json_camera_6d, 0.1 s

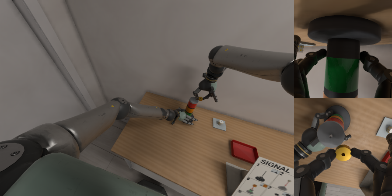R 344 -1 704, 1 67 74, 100 2 -3, 23, tips 0 -21 144, 23 79 145, 0 20 146, -23 89 140. L 316 129 874, 74 8 67, -47 -65 59, 56, tips 0 38 145, 23 -78 145, 0 -36 147, -23 -78 145. Base. Camera 777, 0 -67 -74
{"right": {"position": [0.344, -0.001, 0.704], "rotation": [0.035, -0.744, 0.667, 0.999, 0.021, -0.030], "gripper": 0.023, "thumb": [0.000, -0.021, 0.144], "index": [0.023, 0.079, 0.145], "middle": [0.000, 0.020, 0.146], "ring": [-0.023, 0.089, 0.140]}, "left": {"position": [0.316, 0.129, 0.874], "rotation": [-0.486, 0.754, 0.442, -0.471, -0.652, 0.594], "gripper": 0.056, "thumb": [0.000, 0.038, 0.145], "index": [0.023, -0.078, 0.145], "middle": [0.000, -0.036, 0.147], "ring": [-0.023, -0.078, 0.145]}, "base": [0.000, 0.000, 0.000]}

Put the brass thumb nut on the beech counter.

{"right": {"position": [0.386, 0.028, 0.676], "rotation": [0.340, -0.699, 0.630, 0.940, 0.248, -0.233], "gripper": 0.008, "thumb": [0.000, -0.003, 0.137], "index": [0.023, 0.079, 0.145], "middle": [0.000, -0.007, 0.134], "ring": [-0.023, 0.090, 0.140]}, "left": {"position": [0.316, 0.130, 0.874], "rotation": [-0.489, 0.753, 0.441, -0.471, -0.653, 0.593], "gripper": 0.057, "thumb": [0.000, 0.041, 0.145], "index": [0.023, -0.078, 0.145], "middle": [0.000, -0.037, 0.147], "ring": [-0.023, -0.077, 0.145]}, "base": [0.000, 0.000, 0.000]}
